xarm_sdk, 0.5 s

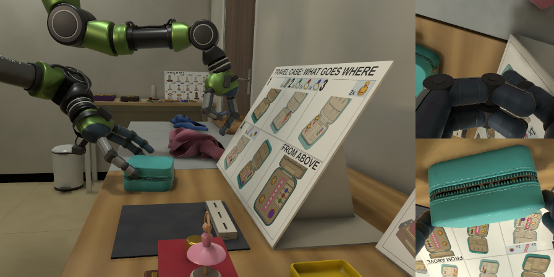R 441 25 852, 76 7 -64, -2 100 8, 99, tips 0 -55 146, 12 58 148, -12 65 147. L 596 178 907, -15 -26 -96, 92 33 -23, 0, tips 0 26 145, 12 22 98, -12 22 98. Base. Camera 633 -632 1040, -6 98 -20, 100 7 3
right.set_servo_cartesian([440.7, 24.8, 852.5, 172.8, 49.6, 175.5])
right.set_gripper_position(667)
right.move_thumb(0.0, -54.7, 146.1)
right.move_index(11.5, 58.0, 148.2)
right.move_middle(-11.5, 64.7, 146.6)
left.set_servo_cartesian([596.0, 177.8, 907.2, -166.5, 10.8, 112.1])
left.set_gripper_position(0)
left.move_thumb(0.0, 25.5, 145.3)
left.move_index(11.5, 21.5, 97.7)
left.move_middle(-11.5, 21.6, 97.8)
base.move(0.0, 0.0, 0.0)

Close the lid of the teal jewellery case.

right.set_servo_cartesian([440.2, 24.5, 850.6, 172.9, 49.6, 175.7])
right.set_gripper_position(641)
right.move_thumb(0.0, -52.6, 146.3)
right.move_index(11.5, 54.6, 148.8)
right.move_middle(-11.5, 64.3, 146.3)
left.set_servo_cartesian([596.1, 178.0, 907.1, -166.5, 10.8, 112.1])
left.move_thumb(0.0, 25.0, 145.2)
left.move_index(11.5, 21.4, 97.8)
left.move_middle(-11.5, 21.7, 97.6)
base.move(0.1, 0.1, 0.0)
